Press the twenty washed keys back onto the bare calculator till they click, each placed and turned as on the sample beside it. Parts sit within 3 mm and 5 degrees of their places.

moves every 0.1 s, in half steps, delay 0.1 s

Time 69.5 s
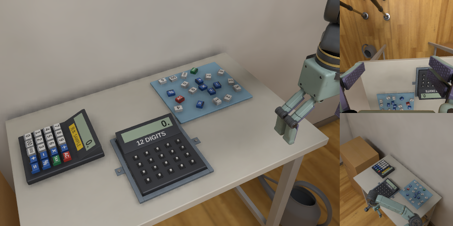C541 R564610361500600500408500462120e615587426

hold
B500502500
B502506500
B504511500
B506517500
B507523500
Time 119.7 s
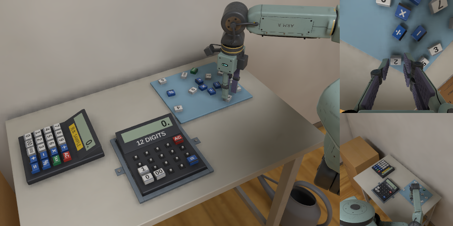C541 R540660455500600500553500585031e625599424

R500518497
R500518497
R500514497
R500506500
hold
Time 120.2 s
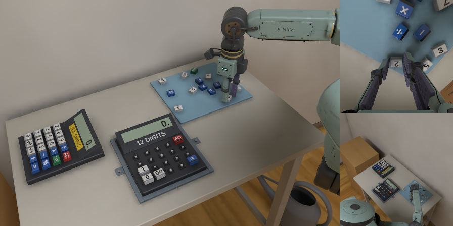C541 R540664454500600500553500585031e626601424

hold
hold
R500500500500500500490
hold
hold
hold
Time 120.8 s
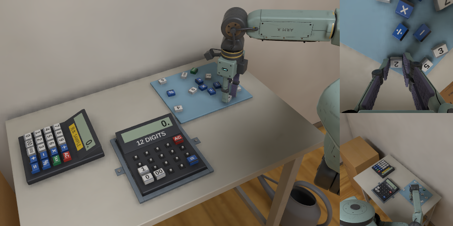C541 R540664454500600500553500585025e626601424

hold
R500500500500500500494
R500492500
R500476500
R493458490500492500500
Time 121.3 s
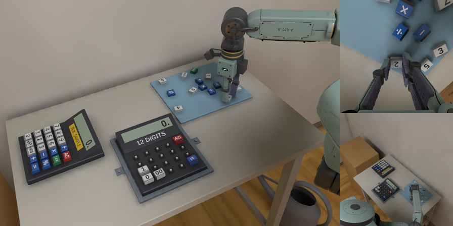C541 R540663454500600500553500585024e626600424

R480448475502474499500
R462456453502452499500
R448474434503430498500
R438490419504416499500
R433498413504410499500
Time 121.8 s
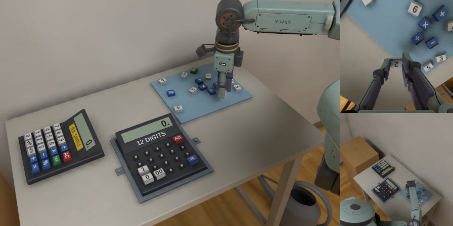C541 R532653444501600503517497599024e619597426

R430500408503406500500
R428500409503404500500
R429500410502404503500
R429502410503406505500
R430502408503404505500
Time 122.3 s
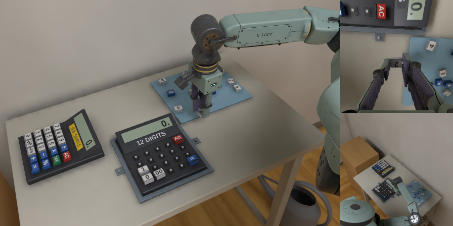C541 R512653418495600506431493572024e603601433

R431500409502404503500
R429500410501404504500
R429500410499404506500
R430502412499406506500
R436506420499414506500
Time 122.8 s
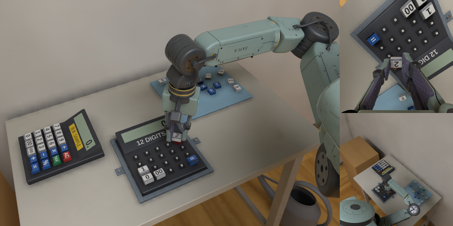C541 R496653397489599501401489503024e580607437

R445512433499428506500
R462518453498448504500
R478522472500468503500
R490522490498486501500
R498516497
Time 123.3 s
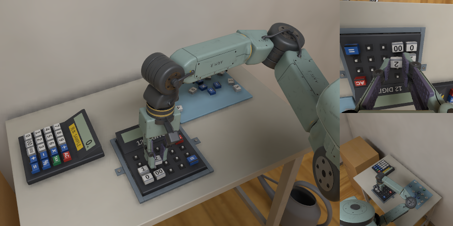C541 R485657384488599494411487456024e567612436

R500508500
hold
hold
R500506503
R498510501
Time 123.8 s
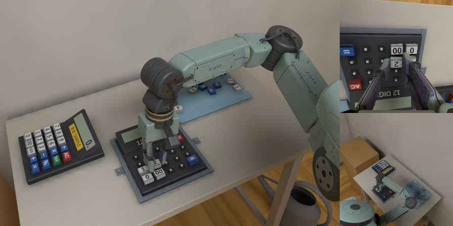C541 R485659384488599494412486455024e567613436

R498508501
hold
R500502500
hold
R500502500500502500510
R500502500500502500506
hold
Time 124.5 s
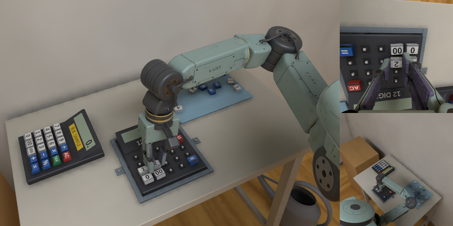C541 R485660384487599493411486456028e567614437

hold
R500500500
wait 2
R499490498504500492500
R500482500508500484500
R511484505513500476500
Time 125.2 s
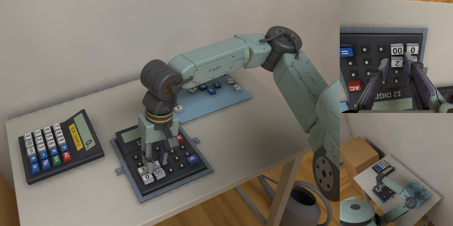C541 R485659384491599495411490456030e564611435

R524496513513500476500
R521504512508500484500
R509510506
R504516502
R501520502
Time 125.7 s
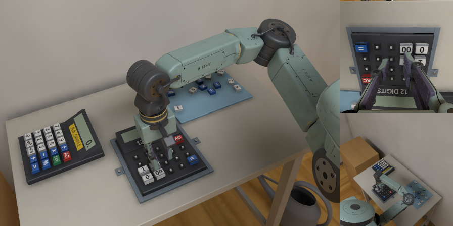C541 R488659386504600502410505456030e561607434

R501524502
R501528502
hold
R503526500
hold
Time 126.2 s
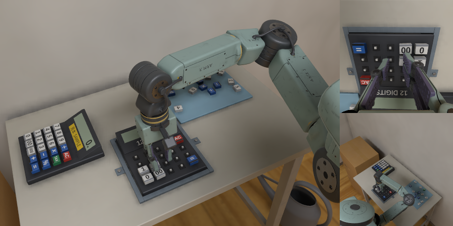C541 R488659386502600501410502456030e562608434

R504526502503498493500
hold
hold
R504504502500500500496
R506486505498500504500
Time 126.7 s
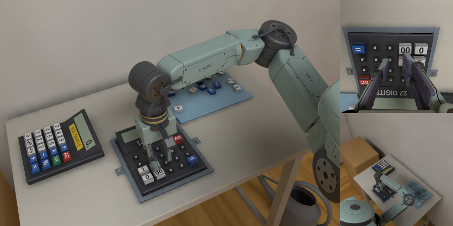C541 R488659386502600501410502456030e562608434

R509474526500506503500
R514468551501512502500
R520480587500522500500
R527494614500528500500
R532500632500532500500
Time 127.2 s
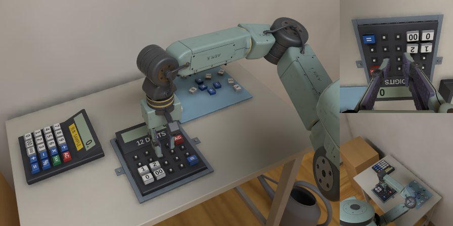C541 R491654399500600500406500466027e575608436

R534500638500534500500
R535500639502534499500
R535502639502534499500
R535500639502536499500
R533500641503536500500
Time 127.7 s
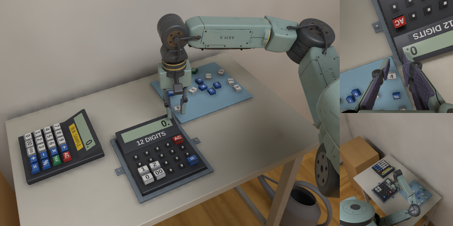C541 R500654434500600499400500495027e590610437

R535500642503536500500
R533500641502534499500
R532500639502534499500
R532502642503536500500
R530512633503532500500
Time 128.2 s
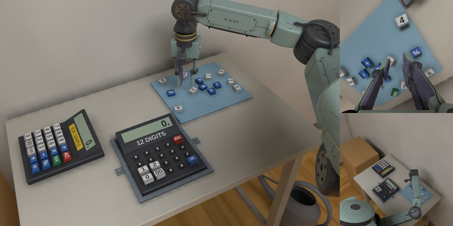C541 R509654470500600499404501527027e591611437

R528522620503530500500
R520528591503522500500
R512528562503516500500
R505518531
R500508510
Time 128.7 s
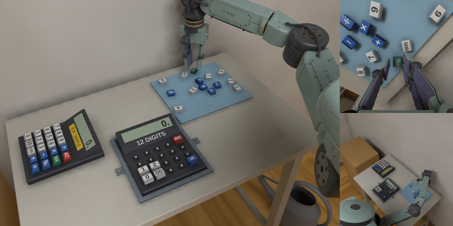C541 R515660495500600499412500547027e584614438

R498500501
hold
hold
R500510500
R500518497
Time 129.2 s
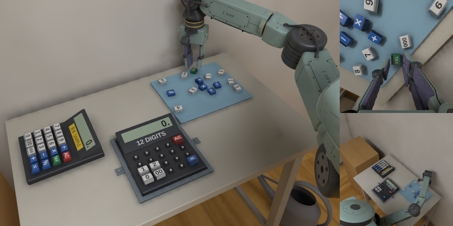C541 R515661495500600500411500546027e584614438

R500520497
R500514500
R498508501
hold
hold
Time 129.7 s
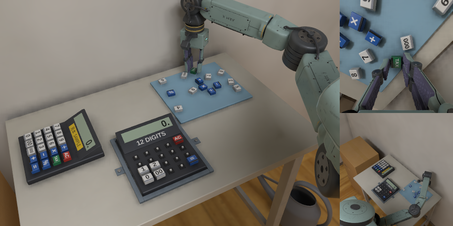C541 R515664495500600500411500547027e585616439

hold
R500500500500500500489
hold
hold
hold
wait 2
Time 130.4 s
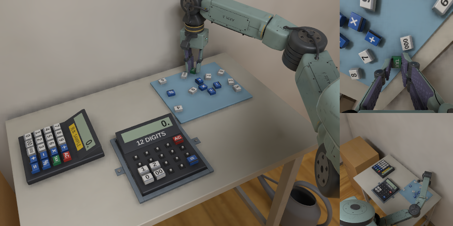C541 R515664495500600500411500547020e585616439

R500492500500500500494
R500474500
R498456487500502500500
R495442462501508502500
R492452430501514502500
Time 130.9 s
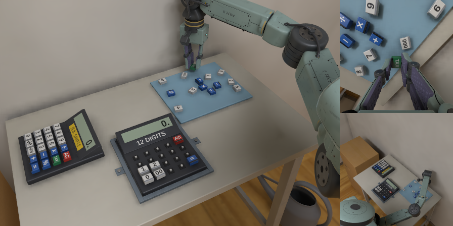C541 R515656492499600501413499549020e586612438

R487474399502518503500e553490495
R484494377501522504500
R482502363501526504500
R481500356501528504500
R480500355501528504500
